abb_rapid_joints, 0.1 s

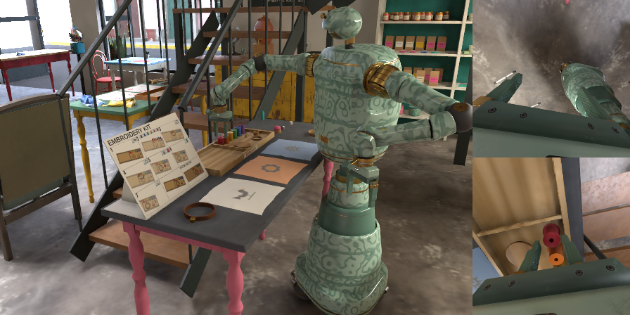R joints 100 62 -120 87 115 -75 2, 475 -428 911, 0 0 -100, 68 -73 0, 42. L joints -43 75 21 132 90 -91 64, 259 402 891, 0 0 -100, 0 -100 0, 110. Torso joints 367. Base. Camera 1123 1454 1520, -34 -88 -35, -93 37 -2
T_ROB_R: MoveAbsJ [100.0,61.7,-120.4,86.6,115.1,-75.3,1.7], vmax, fine, tool0;
T_ROB_R: g_MoveTo 42.3;
T_ROB_L: MoveAbsJ [-42.9,75.4,20.7,132.0,89.9,-90.8,63.7], vmax, fine, tool0;
T_ROB_L: g_MoveTo 110.0;
Set_torso [367.0];
Set_base [0.0,0.0,0.0];

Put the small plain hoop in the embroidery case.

T_ROB_R: MoveAbsJ [104.0,65.5,-120.7,92.2,115.4,-79.3,7.3], vmax, fine, tool0;
T_ROB_R: g_MoveTo 46.3;
T_ROB_L: MoveAbsJ [-42.9,75.3,20.8,132.1,89.9,-90.9,63.7], vmax, fine, tool0;
